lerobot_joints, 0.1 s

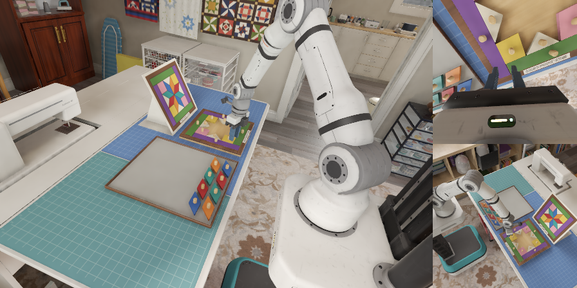R joints 49 45 107 0 27 -28, 396 -391 67, 0 0 -100, -36 -93 0, 28. Torso joints 530. Base. Camera 270 488 662, 18 -78 -59, -94 -31 12
{"j1.pos": 49.3, "j2.pos": 45.2, "j3.pos": 107.3, "j4.pos": -0.2, "j5.pos": 27.2, "j6.pos": -28.3, "grip.pos": 26, "t1.pos": 530.0, "forward.pos": 0.0, "left.pos": 0.0, "turn_left.pos": 0.0}

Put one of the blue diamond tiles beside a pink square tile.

{"j1.pos": 46.1, "j2.pos": 42.3, "j3.pos": 115.0, "j4.pos": -0.3, "j5.pos": 22.7, "j6.pos": -25.4, "grip.pos": 26, "t1.pos": 530.0, "forward.pos": -0.1, "left.pos": 0.0, "turn_left.pos": 0.0}
